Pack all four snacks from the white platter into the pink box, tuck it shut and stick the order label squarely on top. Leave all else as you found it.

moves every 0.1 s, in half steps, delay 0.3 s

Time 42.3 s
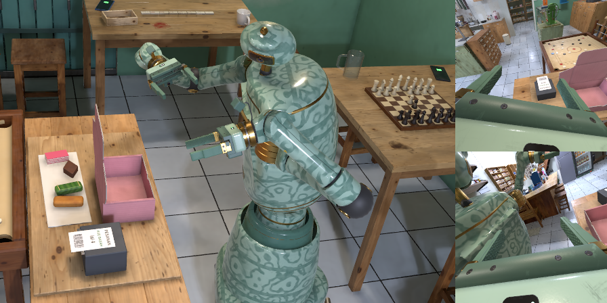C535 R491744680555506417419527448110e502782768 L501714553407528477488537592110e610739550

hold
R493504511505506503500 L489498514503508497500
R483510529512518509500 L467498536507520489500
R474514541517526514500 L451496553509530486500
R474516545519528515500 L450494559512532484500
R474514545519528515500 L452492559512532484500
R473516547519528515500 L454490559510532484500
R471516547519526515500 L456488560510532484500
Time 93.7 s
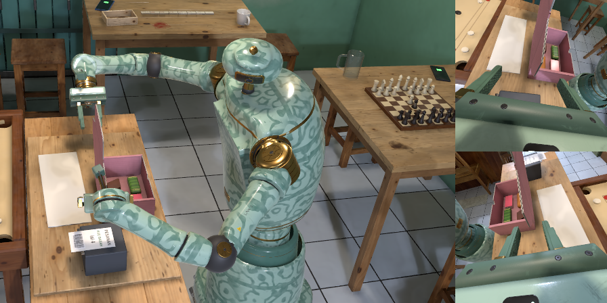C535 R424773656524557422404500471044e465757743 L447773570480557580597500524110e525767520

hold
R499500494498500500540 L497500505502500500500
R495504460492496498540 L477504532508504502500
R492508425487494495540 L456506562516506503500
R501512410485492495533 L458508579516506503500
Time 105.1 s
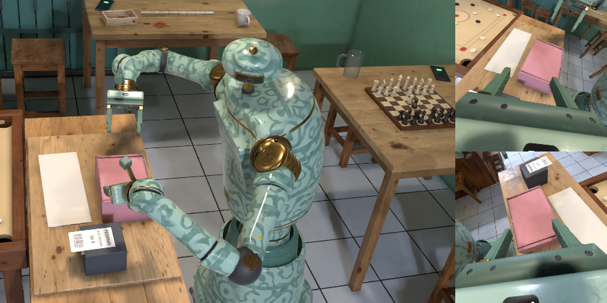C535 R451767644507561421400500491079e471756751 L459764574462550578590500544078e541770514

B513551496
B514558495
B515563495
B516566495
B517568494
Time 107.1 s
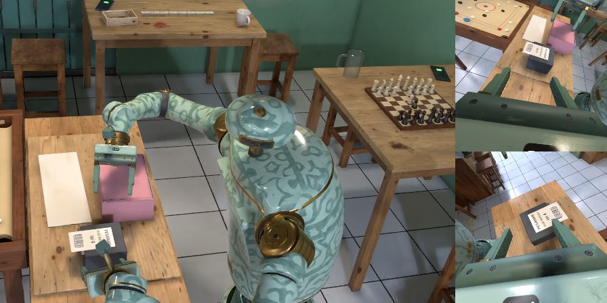C535 R453767569504562421400500496079e478756675 L458764499465550579592500540078e538770435

R498500584 L478522524512500474500
R499500608500498500500 L472526535514502466500
R499500606 L474526533514502466500
R497500604 L475526531513500468500
R497500604500498500500 L473526531513500468500
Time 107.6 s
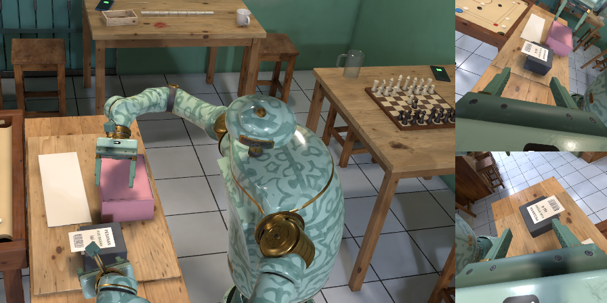C535 R453767580504562421400500496079e484754681 L455767502472549582591487539078e534771437

R499500604 L473524531513500468500
R499502606 L473526531514500466500
R497502606500498500500 L473526529513500468500
R497500606 L473524531515500469500
R497500604500498498500 L473526531515500469500
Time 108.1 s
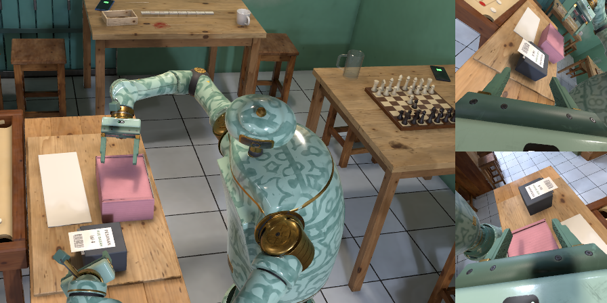C535 R452767607504561421400500494079e504744694 L448774511487545589583455534078e522774445

R499502604500498498500 L473526531513500468500
R499502606 L473524531513500468500
R499502598500498500500e520490502 L475522531513500468500
R500500564e508502502 L473522531513500468500
Re502502500 L473522531513500468500
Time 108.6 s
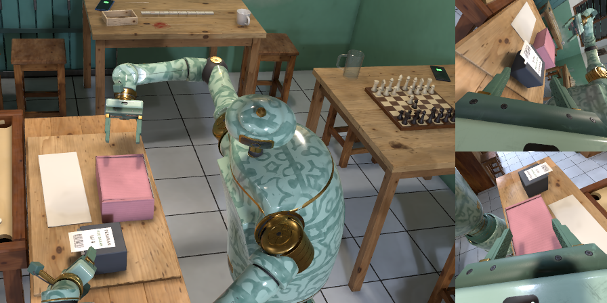C535 R451767634506561421400500493079e517734697 L440781519500534594566429526078e511775455

R502500502 L474522533513500468500
L476522536514500466500
L481516541513500468500
L489512541513500470500
L494506527508498481500
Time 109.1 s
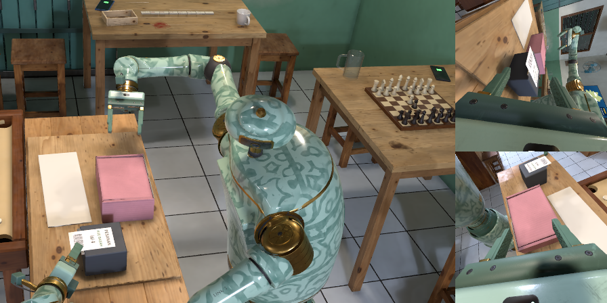C535 R451768645506561421400500492079e520732698 L433787527509520597541410515078e501775468

hold
hold
hold
hold
hold
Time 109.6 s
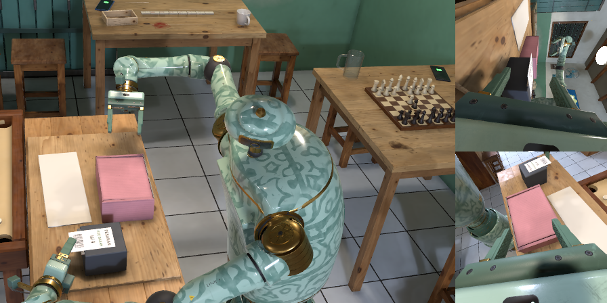C535 R451768645506561421400500492079e520733698 L430789534512511599525403507078e496774478

hold
L500500498
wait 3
L509498523500500500460
L516496547500500500460
L517498555500500500473
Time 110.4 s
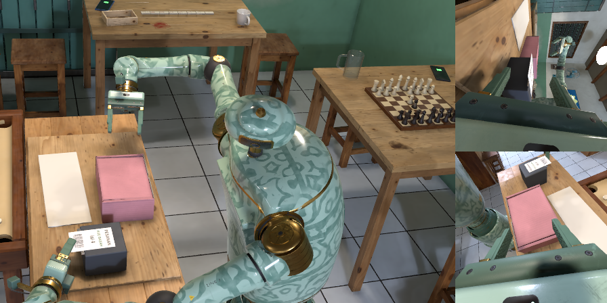C535 R451768645506561421400500492079e520733698 L430789533512511599525403508078e496774478

L510500549
L506502530
L502500511
hold
hold
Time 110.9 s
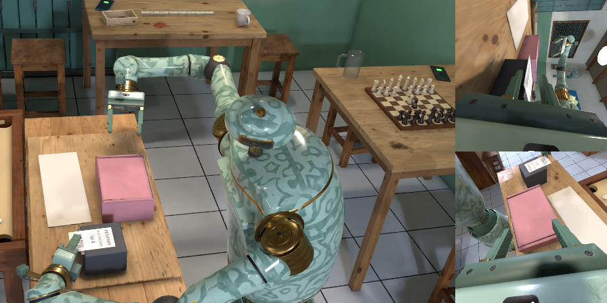C535 R451768645506561421400500492079e520733698 L433789544512511599525403508034e498779479

hold
hold
L502498500500500500466
hold
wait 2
L502494502
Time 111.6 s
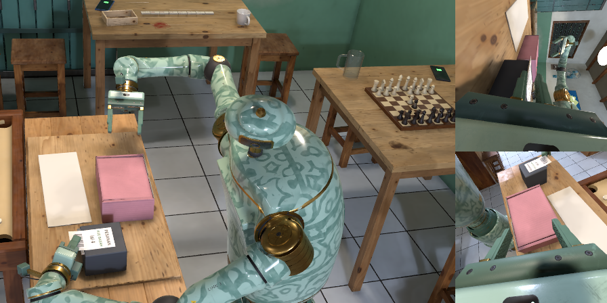C535 R451768645506561421400500492079e520733698 L433789545512511599525403508002e498780480

L502484509
L504468519
L505452532
L510446549
L518450567
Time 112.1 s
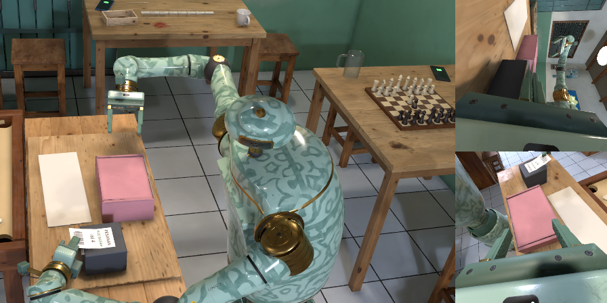C535 R451768644506561421400500492079e520733698 L433787545512511599525403508000e498779479

L526456586500500502500
L528462594499500506500e500518537
L530470595497500514500e499514541
L531474593495502523500
L532476595494504529500
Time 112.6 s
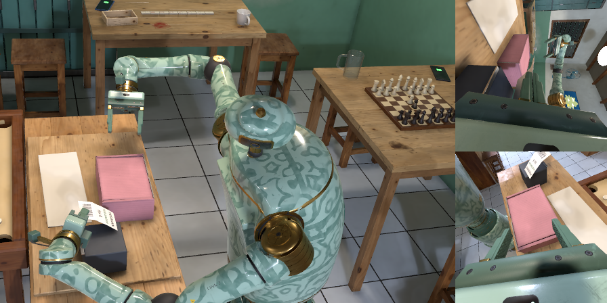C535 R451768645506561421400500492079e520733698 L437775562512512599526404508000e498780482

L532476595491504531500
L531476593492502529500
L531474593492502529500
L531476593492504529500
L530476595491504531500
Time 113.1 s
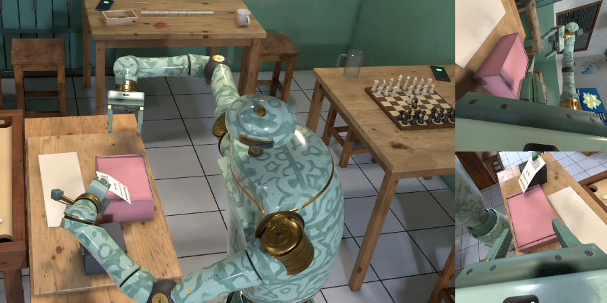C535 R451768645506561421400500492079e520732698 L445769587511520597546412513000e496781493

L530480595494502525500
L530482595497500516500
L522486575498500508500
L510492537
hold
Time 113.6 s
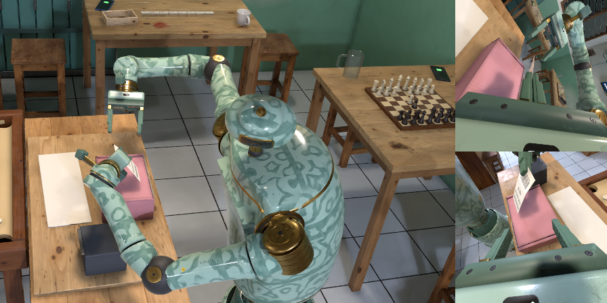C535 R451768645506561421400500492079e520732698 L453763612508529595566427517000e492775506

hold
hold
R516512473500500500460 L501522494500502500500e508518500
R533524444500500500460 L497542487500504500500
R541530427500500500460 L485550484
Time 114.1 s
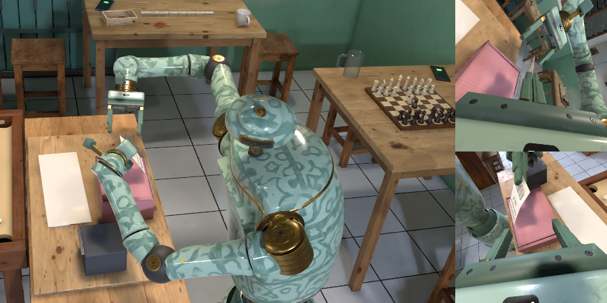C535 R451768645506561421400500492079e520732698 L455762619507529595567428517000e491773513

R540530429500500500461 L474546488
R540532431500502500500 L469548491
R539536433 L473550494
R530550447 L480552496
R520560467 L488550497
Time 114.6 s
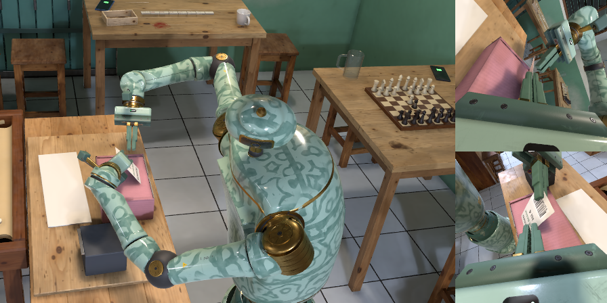C535 R459774630506562421400500492000e523730698 L451772616509529595568428516000e493777513

R509544486 L494532499
R505516495 L498512498
hold
hold
R500508502 L500498500
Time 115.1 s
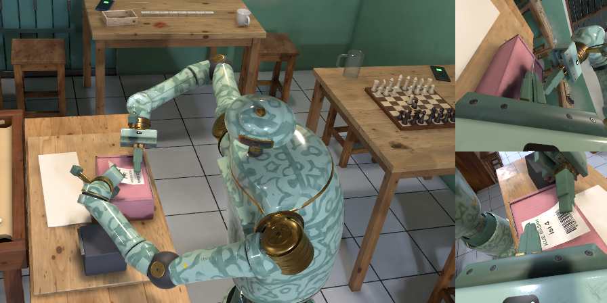C535 R464786620506561421400500493000e521732698 L447783616509529595568428516000e495779515

R500516500
R502518500
R502516500
hold
hold
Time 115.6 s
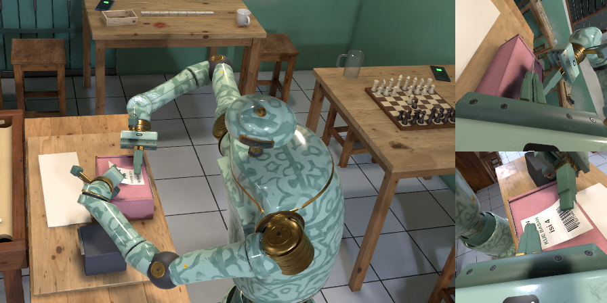C535 R464788620506561421400500493000e521732698 L447783615508529595568428516000e495779515

R500504500
hold
L500500500500500500512
hold
hold
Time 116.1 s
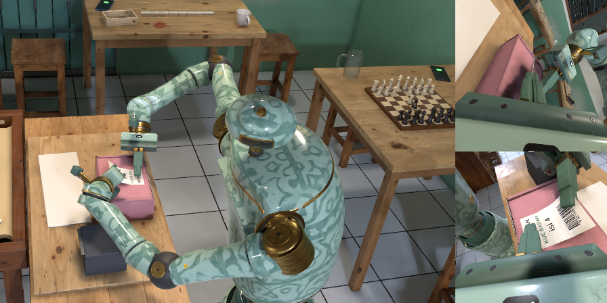C535 R464789621506561421400500493000e521732698 L447783615508529595568428516000e495779515

hold
L501498496
L498492481
L497484460
L500470447
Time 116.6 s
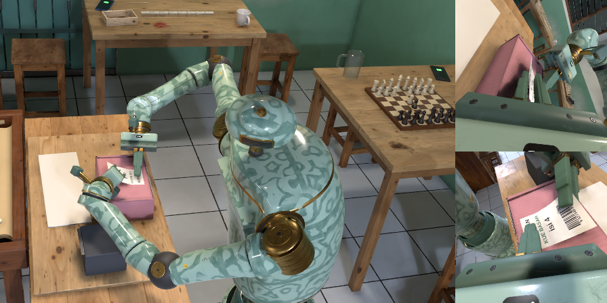C535 R464789621506561421400500493000e521732698 L447783615508529595568428516012e495779515

R498502498 L503456441
R487502495 L507438440
R473502492 L510430445
R465502492 L508450463
R463502492 L503480486500502498500
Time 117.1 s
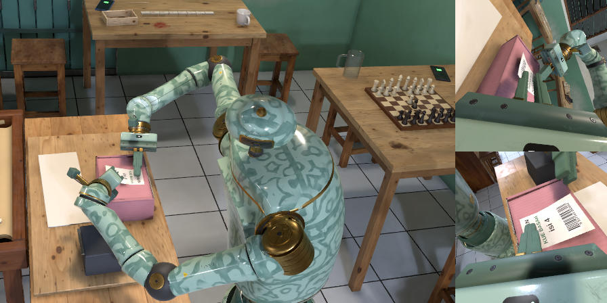C535 R464789620506561421400500493000e521732698 L447776604508529595568428517012e494779505

R461502491
R461504491
R461504489
R461504489
R461504489
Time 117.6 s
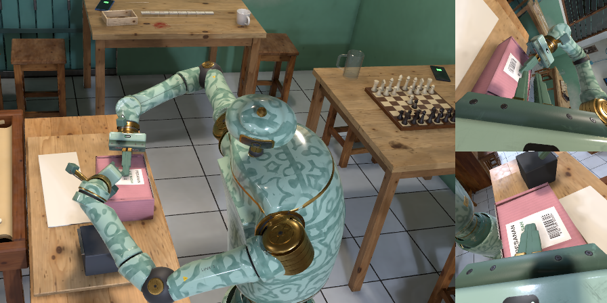C535 R455789618506561421400500492000e514738697 L448768597509529595568428516012e493776498

R465504492
R477506495
R492506498
R502494500 L502498500
R504480501
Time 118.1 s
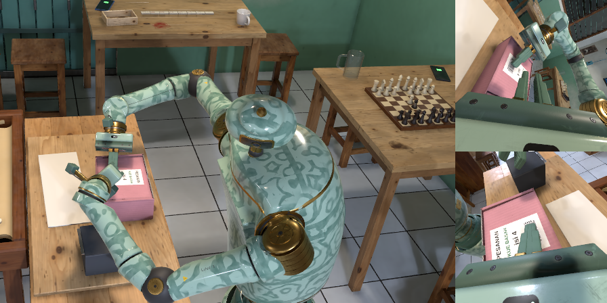C535 R446789616506561421400500493000e506745694 L448768597509529595568428516012e493776498

R502478498
hold
hold
hold
R495468523500500500540 L506478483500500500540e500498490
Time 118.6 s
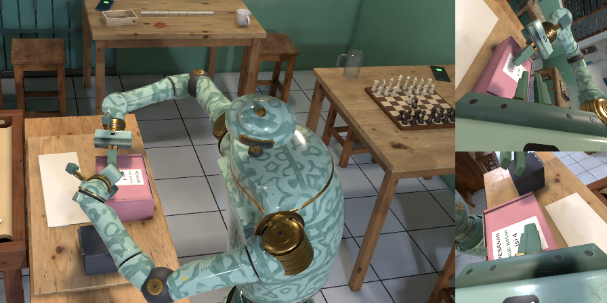C535 R445786616506561421400500493000e505745694 L448768597509529595568428516012e493776498

R489440549500500500540 L510456463500500500540e500492473
R484434570500500500540 L515456442500500500540
R479446584500500500540 L519474434500500500538
R476454589 L512490456
R476454591 L506496483
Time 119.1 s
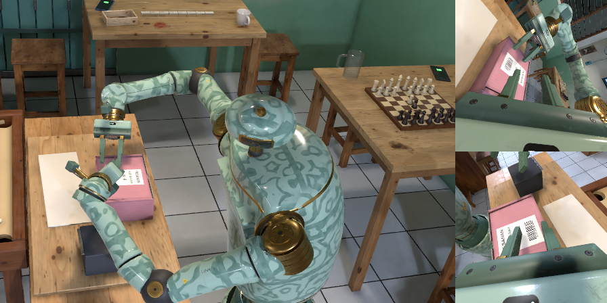C535 R444778622506561421400500493049e507743695 L449762592509529595568428516052e493776496

R477454593
R479458585
R486472552
R496490520
hold
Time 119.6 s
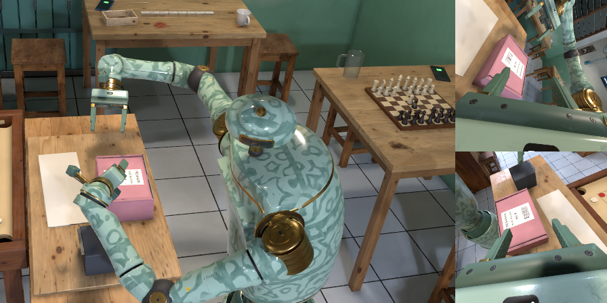C535 R438766646505561421400500493079e507742695 L451760585509529595568428516080e494776488

hold
hold
hold
hold
hold
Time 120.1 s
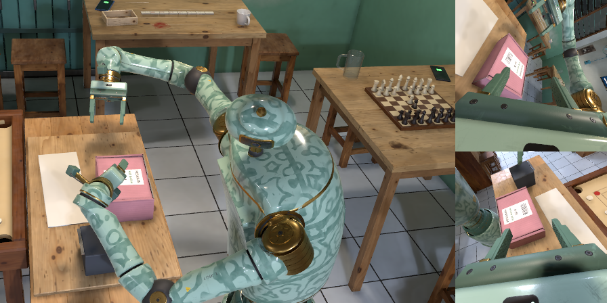C535 R437764650505561421400500493079e505743694 L451760585509529595568428516080e494776488

hold
hold
hold
hold
hold
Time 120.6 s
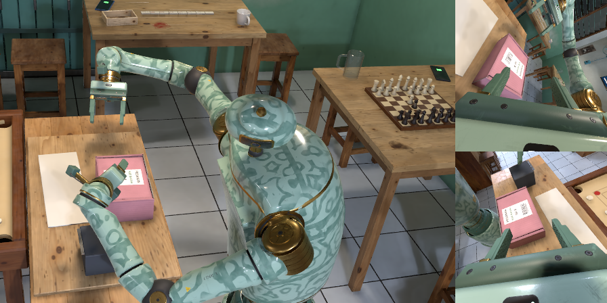C535 R437764650506561421400500493079e505743694 L451760585509529595568428516080e494776488

done
